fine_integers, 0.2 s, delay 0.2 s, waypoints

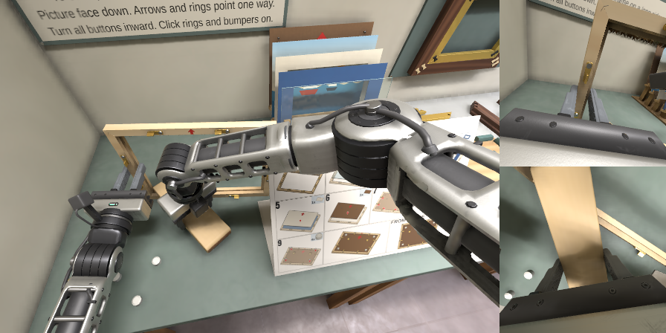R 371 163 38, 10 8 -99, 77 -64 3, 71. L 427 305 123, 99 11 1, 11 -99 0, 21. Base. Head 5 50. Camera 116 6 533, 64 6 -77, 9 -100 0
37117,16341,3783,-28101,-13208,-1939,7145,42732,30518,12320,-21494,-1232,-21789,2133,0,0,0,872,8715

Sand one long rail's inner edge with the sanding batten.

38606,18094,3792,-28117,-13195,-2054,6138,42756,30468,12291,-21642,-1249,-21755,0,0,2,0,809,8656
